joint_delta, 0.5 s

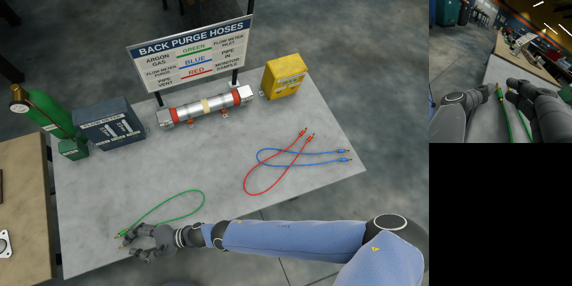R joints 21 70 -79 118 2 15 97, 462 -163 48, 32 88 -34, 89 -16 43, 20, tips 0 -22 177, 15 20 178, -15 20 178. Torso joints 878. Base. Camera 326 -429 992, 35 -17 -92, -45 -89 -1

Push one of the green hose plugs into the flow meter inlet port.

R515488486494506491506501t500500500i500500500m500500500 B500500500
